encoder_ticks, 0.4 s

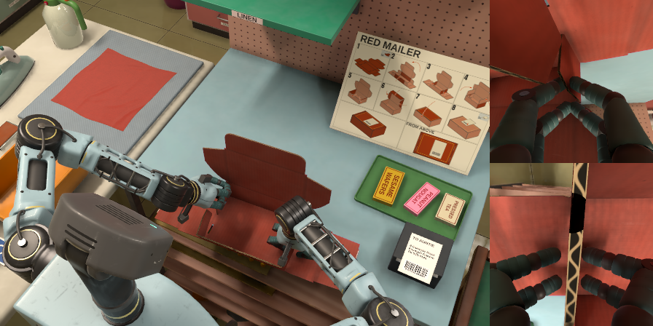R joints 62 38 -79 102 60 -83 -31, 479 -123 825, 16 1 -99, -8 100 0, 20, tips 19 -18 109, 19 18 109, -19 18 109, -19 -18 109. L joints 97 46 -120 124 30 -55 -1, 507 110 893, 67 -18 -72, 27 96 0, 0, tips 19 4 130, 19 -9 132, -19 -6 130, -19 4 130. Torso joints 678. Base. Camera -118 -341 2011, 52 31 -79, 48 -88 -3
2757,2482,1150,3213,2726,1100,1690,20,19,-18,109,19,18,109,-19,18,109,-19,-18,109,3154,2572,677,3462,2388,1419,2039,0,19,4,130,19,-9,132,-19,-6,130,-19,4,130,678,0,0,2048

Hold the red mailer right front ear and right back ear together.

2798,2396,1184,3040,2889,982,1590,20,19,-18,109,19,18,109,-19,19,109,-19,-19,109,3150,2570,675,3457,2386,1424,2038,0,19,-13,122,18,25,108,-19,22,112,-19,-23,111,678,0,0,2048
